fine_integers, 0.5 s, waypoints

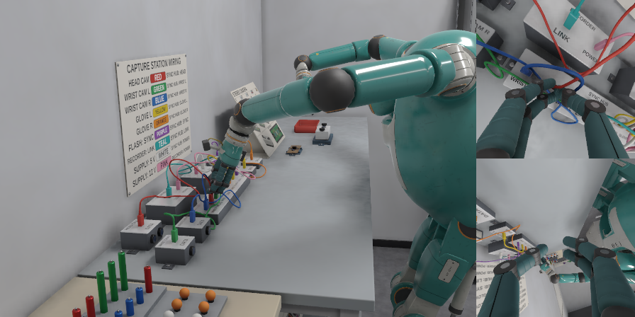R 414 -308 1005, -12 74 -67, -97 7 25, 23, tips 0 -21 145, 12 19 147, -12 19 147. L 607 254 874, 44 -1 -90, 44 -87 23, 0, tips 0 6 145, 12 -8 146, -12 -1 145. Base. Camera 229 1506 1275, 23 -94 -24, -97 -23 -3
41401,-30850,100464,-16311,19463,9754,2275,0,-2062,14546,1151,1925,14677,-1151,1920,14668,60716,25403,87443,28429,7466,6579,0,0,607,14470,1151,-787,14634,-1151,-117,14523,0,0,0

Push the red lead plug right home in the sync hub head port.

41465,-30828,100465,-16310,19469,9754,2262,0,-1994,14480,1151,1914,14682,-1152,1953,14677,60609,25542,86050,28430,7474,6507,0,0,-332,14018,1152,4,14350,-1151,345,14314,-1,-2,0
